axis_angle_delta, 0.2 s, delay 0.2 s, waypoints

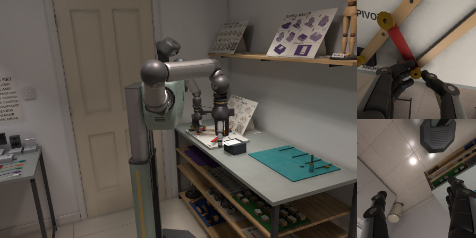R 379 -346 374, 0 -1 -100, 0 100 -1, 126, tips 0 -75 145, 23 74 147, 0 74 147, -23 74 147. L 122 704 73, 0 -1 -100, 62 -78 1, 20, tips 0 18 144, 23 -12 145, 0 -19 147, -23 -12 145. Base. Camera 457 -1538 800, -21 94 -27, 98 20 -5

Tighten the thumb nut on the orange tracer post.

right position: 0.0 0.0 0.0; rotation: 0.97 0.16 -0.17 0.4
left position: -0.1 0.0 0.0; rotation: 0.00 0.03 -1.00 5.9; gripper: 1.9; thumb: 0.0 0.1 0.0; index: 0.0 0.0 -0.1; middle: 0.0 -0.1 0.0; ring: 0.0 0.1 0.0
base: 0.0 0.0 0.0
